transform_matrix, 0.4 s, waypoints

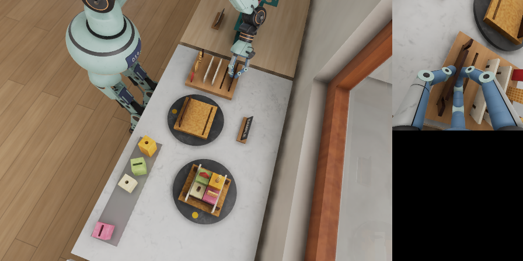R 546 31 874, 1 -61 -79, -100 -1 0, 3, tips 0 -12 146, 6 6 145, -7 6 145. Base. Camera 556 -676 1734, -8 40 -91, 94 34 7
matrix: 0.004 -1.000 0.009 0.546 -0.789 -0.008 -0.615 0.031 0.615 -0.005 -0.789 0.874; gripper: 0.003; thumb: 0.000 -0.012 0.146; index: 0.006 0.006 0.145; middle: -0.007 0.006 0.145
base: 0.000 0.000 0.000

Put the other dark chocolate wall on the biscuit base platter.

matrix: 0.004 -1.000 0.009 0.546 -0.789 -0.008 -0.615 0.031 0.615 -0.005 -0.789 0.888; gripper: 0.000; thumb: 0.000 -0.001 0.141; index: -0.002 -0.001 0.140; middle: 0.001 -0.002 0.140
